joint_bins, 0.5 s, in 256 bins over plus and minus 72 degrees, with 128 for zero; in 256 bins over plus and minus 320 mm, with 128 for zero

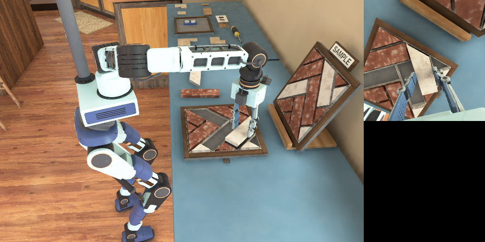R joints -92 -67 -99 88 -66 83 -31, 423 -378 922, -1 0 -100, 47 -88 0, 51. Torso joints 320. Base. Camera -28 -1061 1609, 24 74 -63, 94 -33 -3

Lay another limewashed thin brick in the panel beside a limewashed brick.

128 125 127 130 124 126 129 75 128 128 128 128
